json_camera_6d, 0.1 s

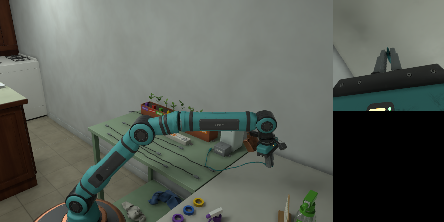R 481 247 1219, 24 90 38, -73 42 -54, 12. Base. Camera 816, 1 -93 -37
{"arm": {"position": [0.481, 0.247, 1.219], "rotation": [0.645, 0.143, -0.750, -0.726, 0.421, -0.544], "gripper": 0.012}, "base": [0.000, 0.000, 0.000]}

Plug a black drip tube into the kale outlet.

{"arm": {"position": [0.508, 0.318, 1.217], "rotation": [0.666, 0.161, -0.728, -0.733, 0.321, -0.600], "gripper": 0.000}, "base": [0.000, 0.000, 0.000]}
